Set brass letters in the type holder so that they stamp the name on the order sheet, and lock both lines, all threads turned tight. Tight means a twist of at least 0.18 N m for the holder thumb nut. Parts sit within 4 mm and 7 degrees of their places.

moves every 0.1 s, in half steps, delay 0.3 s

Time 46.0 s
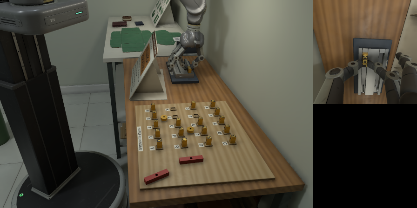C532 R543617538496600499400496492009t500482676i530595676m500515678r470595676e473481536

Rt500508497m500486495
R500498500t500503499m500495498
R500496500t500499500m500501500
R500492500t500498500m500502500
R499474497t500496500m500503500
R502456487t500496500m500503500
R508460453t500493500i500514493m500507500r500514492
R514476413500500500500i500520489r500517491
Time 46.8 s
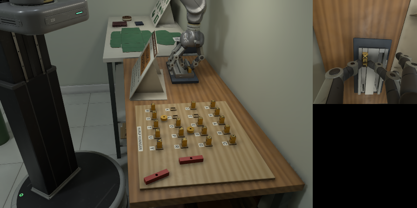C532 R543616538496600499400496492013t500481676i530595676m500517679r470595676e473481536

R518490393t500496500r500517490
R516496392i500515490r500515490
R504500390i500512491r500513490
R493500389499500497500i500510492r500510492
R480500392r500506495
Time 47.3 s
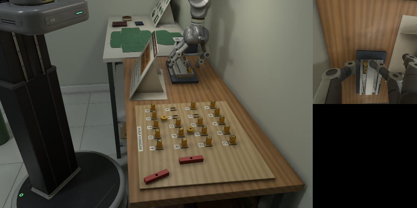C532 R546608522496600499400496492027t500474676i530611667m500524678r470610668e475473528

R468498394e513470439
R459498399500498500500
R454500401
R451500402500500500500
R448498402
